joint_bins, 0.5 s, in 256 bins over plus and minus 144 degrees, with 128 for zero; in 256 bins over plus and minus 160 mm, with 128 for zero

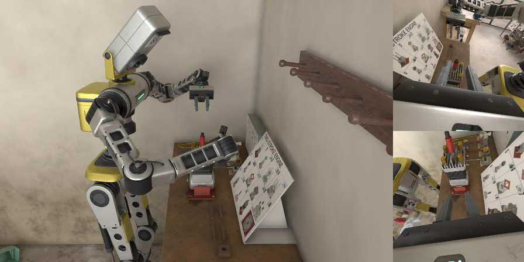R joints 58 47 -57 93 -64 82 -71, 421 -119 250, -26 72 -65, 94 34 0, 31. L joints 9 62 7 130 -63 70 -39, 336 168 364, 15 -87 -47, -99 -17 0, 36. Torso joints 480. Base. Camera 522 -1214 830, -14 91 -38, 99 15 1

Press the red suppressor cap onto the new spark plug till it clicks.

done
